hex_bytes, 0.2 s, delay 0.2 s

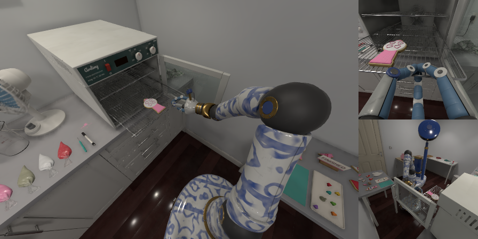R -29 463 506, -82 23 53, 57 48 67, 1, tips 0 -7 146, 6 1 145, -11 6 146. Base. Head 15 50. Camera 666, 0 77 64, 100 0 0

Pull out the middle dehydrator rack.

8197ED7E1800800800CC68007F980F8068028167F380380D800800800800800
